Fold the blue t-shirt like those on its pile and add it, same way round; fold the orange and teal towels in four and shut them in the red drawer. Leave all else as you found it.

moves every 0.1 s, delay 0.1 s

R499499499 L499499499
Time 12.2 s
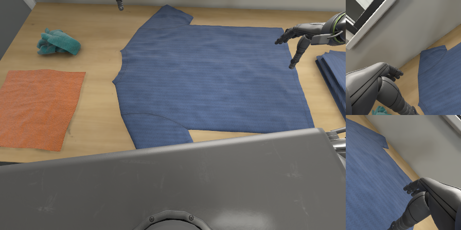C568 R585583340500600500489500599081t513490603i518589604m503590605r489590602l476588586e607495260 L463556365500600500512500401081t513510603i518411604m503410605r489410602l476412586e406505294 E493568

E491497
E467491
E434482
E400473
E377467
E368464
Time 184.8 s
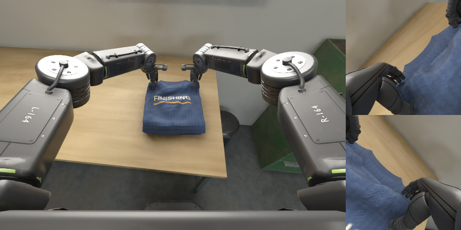C554 R524624391500598479497521598060t513503605i517576605m503575605r490575602l477574592e560551315 L475624392498598479493479403060t513497605i518425605m504424605r489424602l477423591e437553316 E500554

R500509498
hold
hold
hold
hold
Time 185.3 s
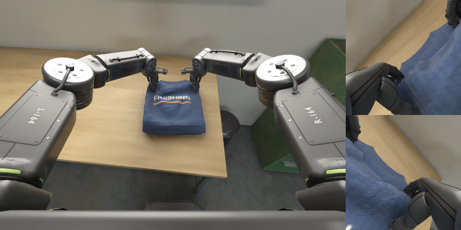C554 R524628391500598479497521598060t513503605i517575605m503575605r490575602l477574592e559553315 L475628392498598479493479403060t513497605i518425605m504424605r489424602l477423591e438555316 E500554

R500499497t500502500i500497500m500497500r500498500l499499500 L500500498t500497500i500504500m500503500r500503500l500503501
R500500496t500505500i500495500m500495500r500496500l499497500 L500500497t500495500i500506500m500505500r500505500l500505501
Ri500495500m500495500r500495500l500498500 L500500496i500506500m500505500r500505500
R500500496t500504500i500495500m500495500r500496500l500500499 Lt500495500i500506500m500505500r500505500l500504500
R500500496t500504500i500495500m500495500r500495500l499502498 L500500496t500496500i500505500m500505500r500505500l500504500
R500500496t500504500i500495500m500495500r500495500 L500500496t500496500i500505500m500505500r500505500l500504500
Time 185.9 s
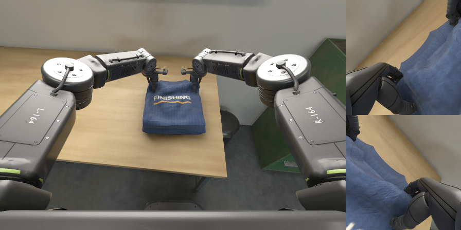C554 R524628390501598479497521598050t513507605i517570605m503570605r490571602l478568593e559552315 L475628391498598479493479403050t513493605i518432605m504430605r489429602l477428592e438554316 E500554

R500500496t500504500i500495500m500495500r500495500l499506498 L500500496t500496500i500505500m500505500r500505500l500504500
R500500496t500504500i500495500m500495500r500495500 L500500496t500495500i500505500m500505500r500505500l500504500
R500500496t500504500i500495500m500495500r500495500 L500500496i500504500m500505500r500505500l500504500
R500500496t500504500i500495500m500495500r500495500 L500500496t500495500i500504500m500505500r500505500l500504500
R500500496t500505500i500495500m500495500r500495500e502506499 L500500496t500495500i500504500m500505500r500505500l500504500
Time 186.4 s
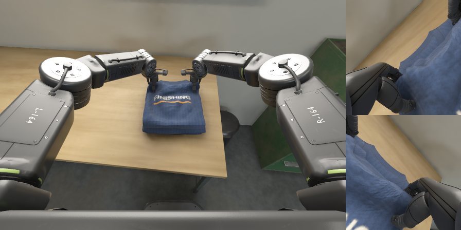C554 R524628389500598479497521598038t513512605i517562605m503563605r490563602l476575591e560552315 L475628390498598479493479403037t513488605i517439605m504437605r489437602l477435592e437554316 E500554

R500500496i500495500m500495500r500494500e502506499 L500500496t500495500i500504500m500505500r500505500l500504500
R500500495t500505500i500495500m500495500r500494500e503506499 L500500496t500495500i500504500m500505500r500505500l500504500
Rt500505500i500495500m500495500r500494500 L500500496t500494500i500504500m500505500r500505500l500505500
R500500496t500506500i500494500m500495500r500494500 L499500496t500494500i500504500m500505500r500505500l500505500
R500500496t500506500i500494500m500495500r500494500 L499500496t500493500i500505500m500505500r500505500l500505500
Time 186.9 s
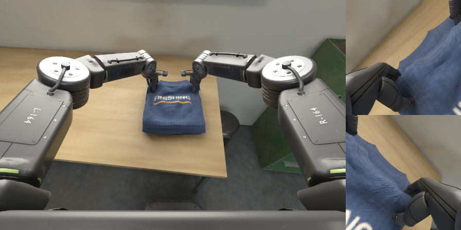C554 R524629388500598479497521598027t513516605i517556606m503555605r490555603l476575591e562553314 L475629389498598479493479403028t513484605i517444605m504444605r489445602l476441592e436554316 E500554

R500500496t500507500i500493500m500495500r500494500 L499500496t500492500i500505500m500505500r500505500l500506500
R500500496t500508499i500493499m500494499r500494499 L500500496t500492500i500506500m500506500r500505500l500506500
R500500496t500508499i500492499m500494499r500494499 L500500496t499496499i500507500m500506500r500505500l501506500
R500500496t500504499i500492499m500494500r500494499 L500501496501500499500i500508499m500507499r500506500l501506500
R500500496i500492499m500495500r500495500 L500501496i500509499m500507499r500506500l500506500
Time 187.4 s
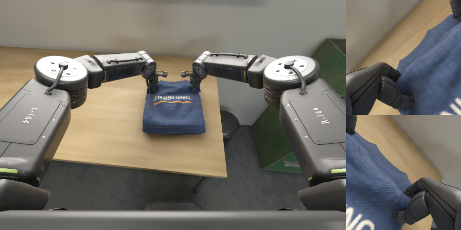C554 R524629387500598479497521598018t513519605i517550606m503549605r490547602l476575591e563553314 L475629389498598479493479403020t513481606i518448606m504450606r489452602l476450592e435553316 E500554

R500500496i500495499m500494500r500495500 L500501496t500495499i500509499m500507499r500506500l500506500
R500500496i500498499m500493499r500495500 L500500496i500508499m500507499r500506499l500506499
R500501496m500493499r500495499 L500500496i500503499m500507499r500506499
Rt500513498i500493498m501497498l500498501 Lt500484497i499509497m500504498
R500500497t502527492i499485495m501495496 Lt502469491i498516494m501507496
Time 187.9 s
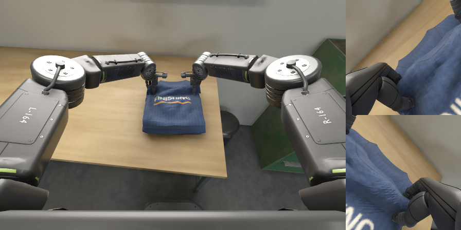C554 R524629387501598479497521598016t513516605i518547606m503542606r489540603l476575591e564552314 L475629388499598480493480402017t513485606i518454607m503457607r489459602l477459592e434553316 E500554

Rt504539484i498479490m501491494l500497501 Lt504457483i498521490m501510494
Rt504541481i497478489m501490494l501499500 Lt505456481i498522489m501511494
Rt504539482
Rm503490495r501494497 Lt504457480i498522488m499512493
Rt505539482i497478489m503489495l500499500 Li498523488
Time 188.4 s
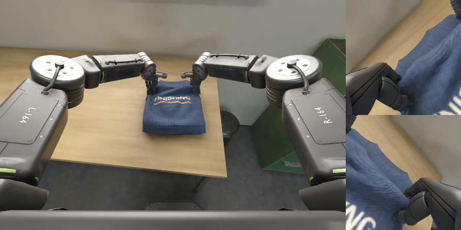C554 R524629386501598479497521598009t513521605i518544606m501542605r489540603l477573592e564552314 L475629387499598480493480402010t513481605i517457606m504459606r489461603l477460591e433553316 E500554

Rt505540481m503488494 Lt505457480
Ri497477488r502495498 Lm500513493
Rm502488494
Li497524487
Lt505457479
